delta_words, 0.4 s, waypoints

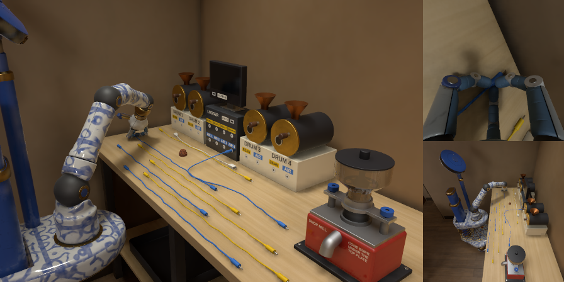R -387 591 1730, -36 79 50, 47 -31 83, 8, tips 0 -13 132, 10 6 133, -10 6 133. Base. Camera 599, 0 34 94, 100 1 0

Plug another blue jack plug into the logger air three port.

R right 1 down 3 away 1 tipaway 0 close 8t500503499i495497497m504497497 B500500500
